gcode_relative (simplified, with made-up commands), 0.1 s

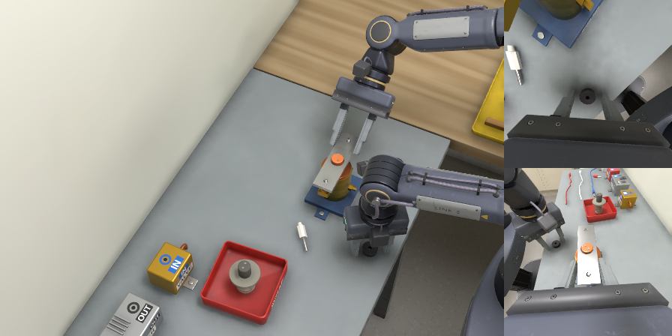R 475 -275 116, 15 76 -64, 98 -18 1, 40. L 383 -119 18, 0 1 -100, -92 -40 0, 50. Camera 348 628 1291, 20 -55 -81, -95 -30 -3

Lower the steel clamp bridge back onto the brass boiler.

T1 G91 G1 X0.0 Y-0.2 Z-3.5 A0.0 B0.0 C0.0 S0.0
T2 G91 G1 X0.0 Y0.1 Z-0.5
